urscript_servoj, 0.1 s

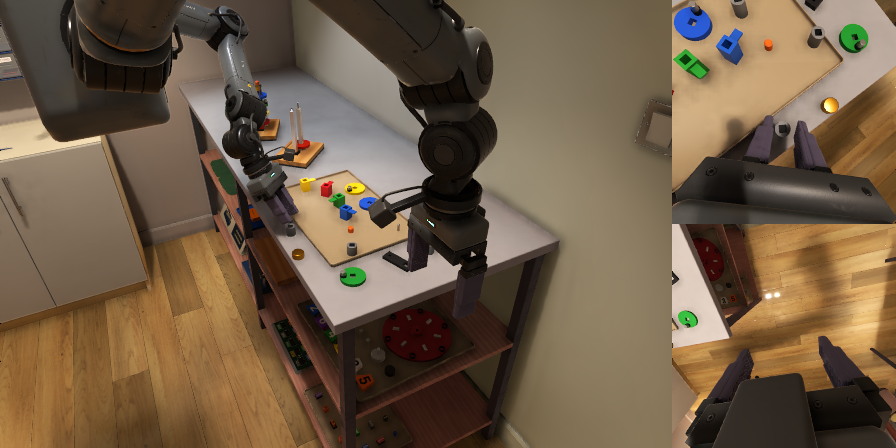R joints -14 124 -18 115 -46 17 120, 346 -524 259, 0 0 -100, 0 -100 0, 94. L joints 68 32 -121 121 -24 -51 -77, 316 29 59, 34 -34 -87, -71 -71 0, 31. Torso joints 728. Base. Camera 26 -896 686, 34 75 -57, 90 -43 -3
servoj([-0.2477, 2.1663, -0.3088, 2.0011, -0.8072, 0.2996, 2.1022]) # right
rq_move(0) # right
servoj([1.1856, 0.5538, -2.1158, 2.1093, -0.4136, -0.8877, -1.3391]) # left
rq_move(171) # left
set_torso([0.728])
set_base([0.000, 0.000, 0.0000])

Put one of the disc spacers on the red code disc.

servoj([-0.2468, 2.1663, -0.3097, 2.0012, -0.8073, 0.2999, 2.1019]) # right
servoj([1.1787, 0.5506, -2.1250, 2.0966, -0.3898, -0.8842, -1.3585]) # left
set_base([0.000, 0.000, -0.0001])
